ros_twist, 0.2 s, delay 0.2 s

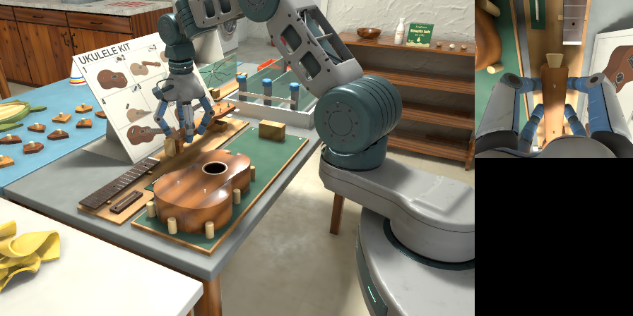R 538 -415 62, 0 0 -100, 34 -94 0, 57, tips 0 -38 156, 40 0 157, 0 38 157, -37 0 157. Base. Camera 349 516 495, 5 -88 -48, -100 -5 -1

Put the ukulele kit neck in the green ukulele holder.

twist: {linear: {x: -0.181, y: 0.067, z: 0.077}, angular: {x: 0.00, y: -0.02, z: 0.00}}
gripper: {position: 0.042}
thumb: {thumb_x: 0.000, thumb_y: 0.000, thumb_z: 0.000}
index: {index_x: 0.000, index_y: 0.000, index_z: 0.000}
middle: {middle_x: 0.000, middle_y: 0.000, middle_z: 0.000}
ring: {ring_x: 0.000, ring_y: 0.000, ring_z: 0.000}
cmd_vel: {linear: {x: 0.000, y: 0.000}, angular: {z: 0.00}}
